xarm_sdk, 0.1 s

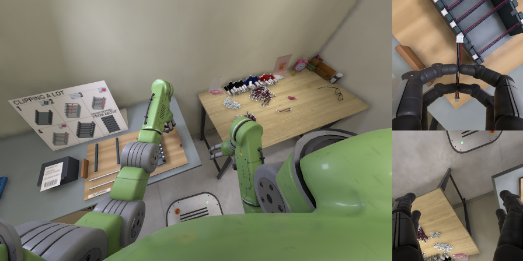R 283 -219 122, 10 -2 -99, 29 96 1, 126, tips 18 -79 144, 18 79 144, -18 79 144, -18 -78 144. L 535 55 71, -18 19 -96, 51 85 7, 0, tips 18 8 130, 18 -7 130, -18 -8 130, -18 8 131. Base. Camera 99 -18 706, 51 -13 -85, -25 -97 0
right.set_servo_cartesian([283.4, -219.3, 121.7, 179.7, 5.9, 163.1])
right.set_gripper_position(850)
right.move_thumb(17.9, -78.9, 144.3)
right.move_index(18.4, 78.7, 143.9)
right.move_middle(-18.4, 78.7, 143.9)
right.move_ring(-18.4, -78.4, 144.4)
left.set_servo_cartesian([534.6, 55.1, 71.5, 175.7, -14.7, 150.1])
left.set_gripper_position(0)
left.move_thumb(18.4, 8.2, 130.1)
left.move_index(18.4, -7.2, 130.0)
left.move_middle(-18.4, -8.1, 130.1)
left.move_ring(-18.4, 7.5, 130.8)
base.move(0.0, 0.0, 0.0)

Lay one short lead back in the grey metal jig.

right.set_servo_cartesian([283.5, -219.3, 121.8, 179.7, 5.9, 163.1])
right.move_thumb(17.9, -78.8, 144.3)
right.move_index(18.4, 78.9, 143.9)
right.move_middle(-18.4, 79.2, 144.2)
right.move_ring(-18.4, -78.9, 143.9)
left.set_servo_cartesian([534.3, 55.0, 78.1, 173.8, -13.1, 159.6])
left.move_thumb(18.4, 4.5, 127.5)
left.move_index(18.4, -3.3, 128.0)
left.move_middle(-18.4, -3.2, 127.3)
left.move_ring(-18.4, 2.5, 127.8)
base.move(0.1, -0.2, 0.0)
